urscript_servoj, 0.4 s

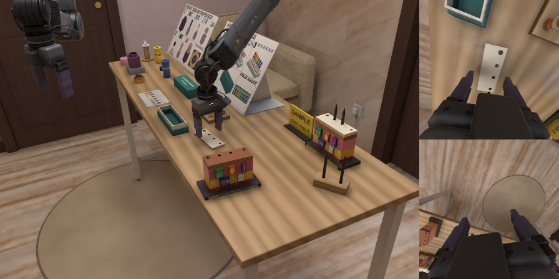R joints 13 -7 -42 100 8 -114 35, 389 42 1110, 0 0 -100, 0 -100 0, 94. L joints -51 45 -26 111 -5 -47 -62, 27 294 866, 0 0 -100, -90 43 0, 68. Torso joints 678. Base. Camera 937 906 1481, -71 -48 -51, -53 84 -5
servoj([0.2184, -0.1186, -0.7364, 1.7498, 0.1452, -1.9950, 0.6098]) # right
rq_move(0) # right
servoj([-0.8934, 0.7835, -0.4476, 1.9374, -0.0889, -0.8265, -1.0735]) # left
rq_move(70) # left
set_torso([0.678])
set_base([0.000, 0.000, 0.0000])

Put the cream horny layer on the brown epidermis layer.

servoj([-0.8694, 0.7666, -0.4870, 1.9022, -0.0567, -0.8146, -1.1234]) # left
